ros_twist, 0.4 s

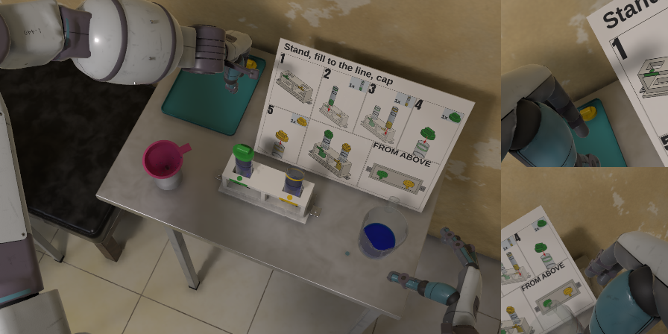R 692 -3 151, 13 86 -49, 99 -14 2, 119, tips 21 -12 152, 30 128 154, 5 128 155. L 719 557 156, -5 -5 -100, -88 -48 7, 13, tips 21 -34 154, 23 -81 155, 9 -55 92. Camera 226 3 1281, 29 30 -91, 71 -70 -1

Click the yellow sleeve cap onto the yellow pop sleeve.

right_twist: {linear: {x: 0.000, y: 0.000, z: 0.000}, angular: {x: 0.00, y: 0.00, z: 0.00}}
right_gripper: {position: 0.119}
right_thumb: {thumb_x: 0.000, thumb_y: 0.000, thumb_z: 0.000}
right_index: {index_x: 0.000, index_y: 0.000, index_z: 0.000}
right_middle: {middle_x: 0.000, middle_y: 0.000, middle_z: 0.000}
left_twist: {linear: {x: 0.146, y: 0.137, z: -0.095}, angular: {x: 0.02, y: -0.03, z: -0.09}}
left_gripper: {position: 0.013}
left_thumb: {thumb_x: 0.000, thumb_y: 0.000, thumb_z: 0.000}
left_index: {index_x: 0.000, index_y: 0.000, index_z: 0.000}
left_middle: {middle_x: 0.000, middle_y: 0.000, middle_z: 0.000}
